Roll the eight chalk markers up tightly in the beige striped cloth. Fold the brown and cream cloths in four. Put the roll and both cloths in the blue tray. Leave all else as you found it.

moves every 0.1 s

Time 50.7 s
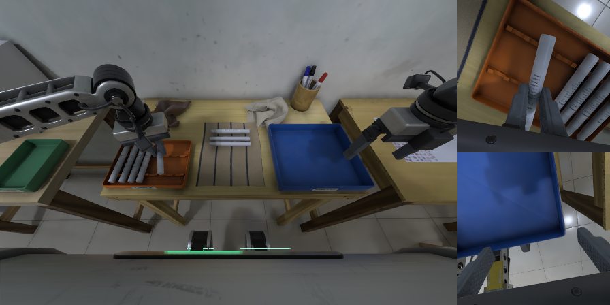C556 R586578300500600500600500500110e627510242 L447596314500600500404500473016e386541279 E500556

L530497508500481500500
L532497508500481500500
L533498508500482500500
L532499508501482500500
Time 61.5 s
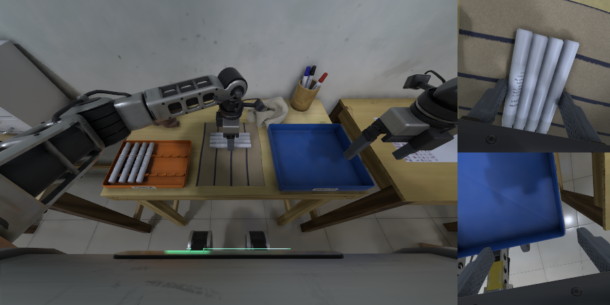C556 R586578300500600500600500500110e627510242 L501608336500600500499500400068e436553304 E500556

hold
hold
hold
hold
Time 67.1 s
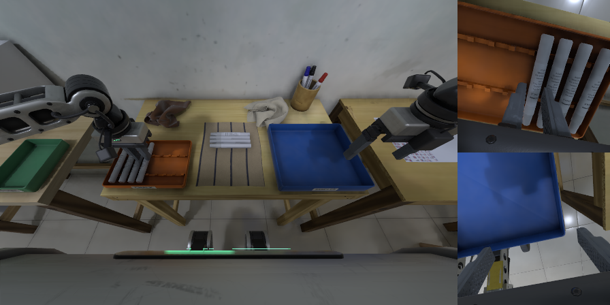C556 R586578300500600500600500500110e627510242 L434599312500600500400500501021e378538267 E500556

R499504498500505502500
R497507498500506504500
R495509498499508505500e504522496
R492511498499509506500e503529498
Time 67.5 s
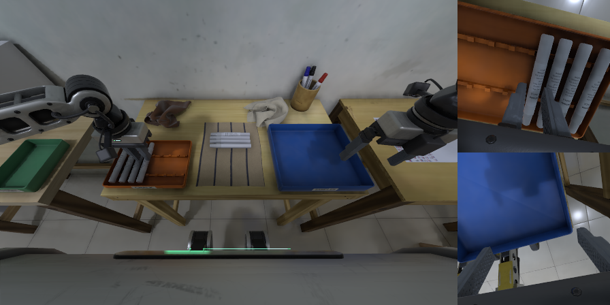C556 R585581299494600500599506489110e629517240 L434599312500600500400500501021e378538267 E500556

R487513498499510507500e503531499
R481514498498510508500e501535501
R476515500497509509500e498540506
R468515502497508510500e494542513
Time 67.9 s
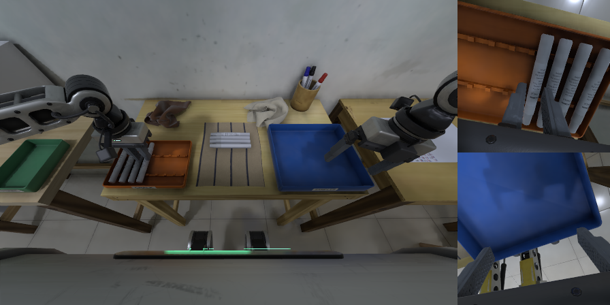C556 R576587299481598498595518475110e629532241 L434599312500600500400500501021e378538267 E500556

R461514504497507509500e492542518
R455510505496505508500e488541525
R450507505496502508500e483538532
R445503505497499506500e478534538
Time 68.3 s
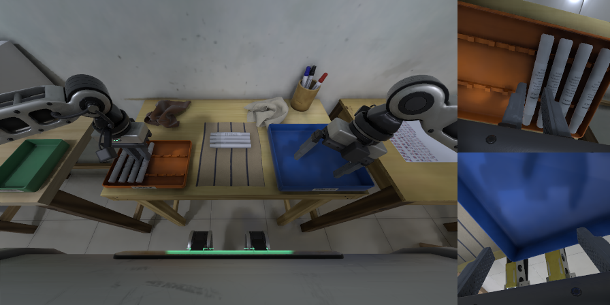C556 R556591301469595494591527468110e624549251 L434599312500600500400500501021e378538267 E500556

R443499504498497504500e474528543 L500500500
R443495502499495502500e470520547
R445493500501494499500e467512549
R448491498503493496500e464504550
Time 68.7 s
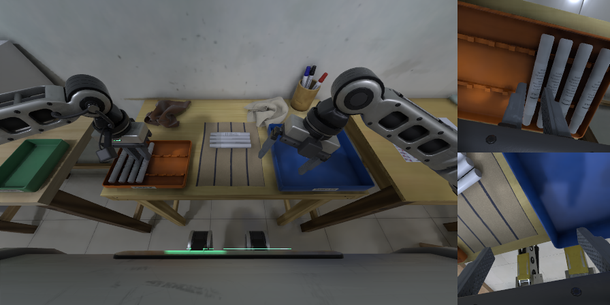C556 R531589301470595491593527475110e611559271 L434599312500600500400500501021e378538267 E500556

R452490496504492494500e462496549
R458490494505492493500e462490545
R464491493507493492500e462485540
R470492494509494491500e462481535
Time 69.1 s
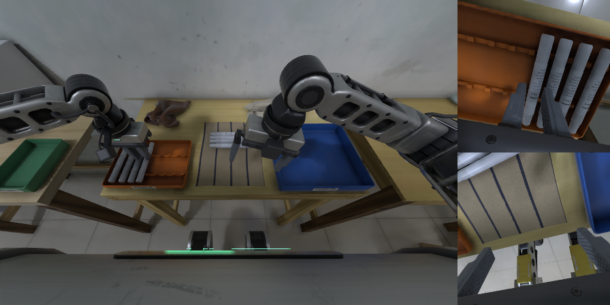C556 R514585299482598497598517488110e594555291 L434599312500600500400500501021e378538267 E500556

R476493495509494491500e465478529
R482494496509495491500e469478524
R486496496509496492500e472479519
R489497497509496493500e476480515
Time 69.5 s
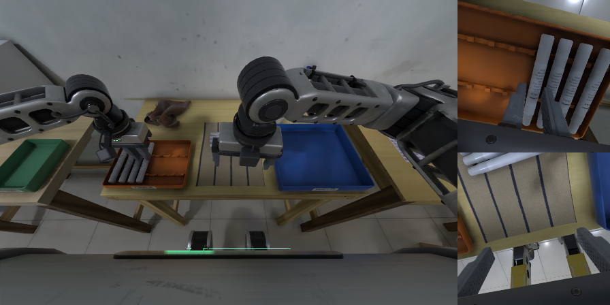C556 R507583297495599510600505496110e580546302 L434599312500600500400500501021e378538267 E500556

R493497499507497494500e480485510
R496498500505498496500e487490506
R497499500504499498500e492492504
hold
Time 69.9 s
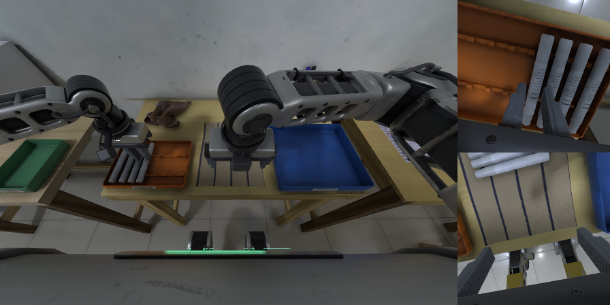C556 R505582297500598518600500499110e574541306 L434599312500600500400500501021e378538267 E500556

hold
R500502500499500500496
R497515500e500496501
R494528500500500500496e497499501
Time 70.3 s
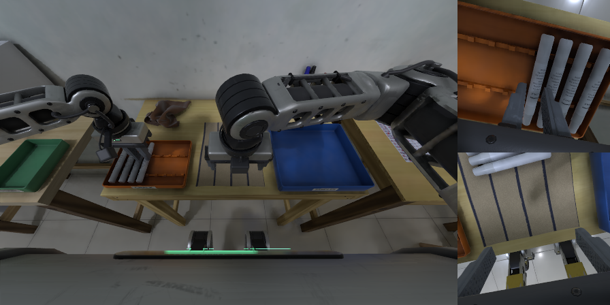C556 R504585297500599517600500499106e573540306 L434599312500600500400500501021e378538267 E500556

R493532500
R494531499500500500496
R495526500
R497522500500500500496
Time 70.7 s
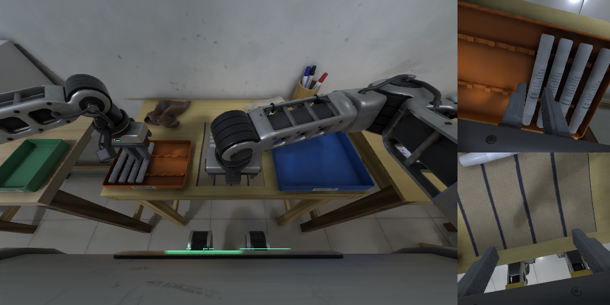C556 R501599297501598517600500499094e571544305 L434599312500600500400500501021e378538267 E500556

R497518500 L500502500
R498516500500500501496 L500504500
R498514500 L500507500
R499512500500500500500 L500510500
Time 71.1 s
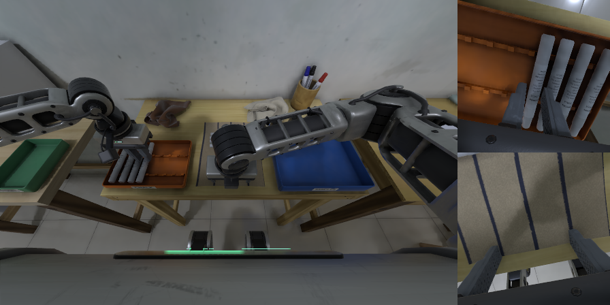C556 R501606297500599517600500499090e571549304 L434601312500600500400500501021e378538267 E500556

R499509500 L500512500
R499506500 L500512500
R500503500 L500508500
hold
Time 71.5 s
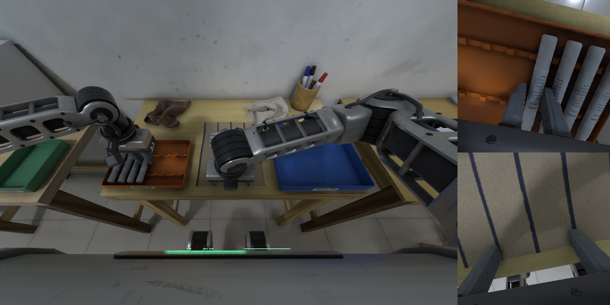C556 R500608297500599517600500499090e571550304 L434605312500600500400500501021e378540268 E500556

hold
hold
L500500500500500500496
hold
L500500500500500500496
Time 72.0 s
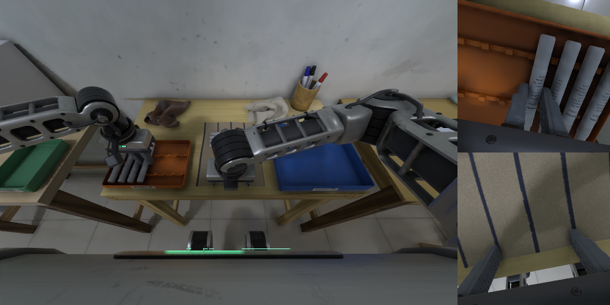C556 R501608297500599517600500499090e571550304 L434605312500600500400500501017e378540268 E500556

hold
hold
hold
L500500500500500500496
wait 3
L500491500
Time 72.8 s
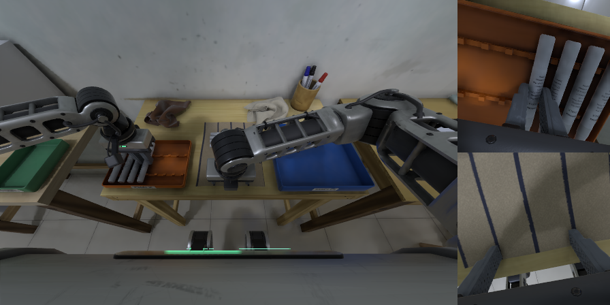C556 R501608297500599517600500499090e571550304 L434605312500600500400500501016e378540268 E500556

L500483500
L500481500
L500484500500499500500
L502488502500493500500
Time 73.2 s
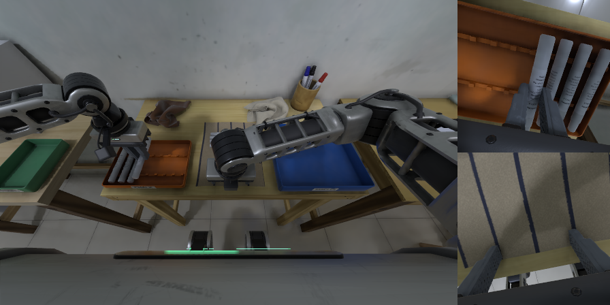C556 R501608297500599517600500499090e571550304 L434598312500600500400500499016e377538267 E500556

L505492505500487500500
L509494509500484500500
L512494513500483500500
L516494516500483500500
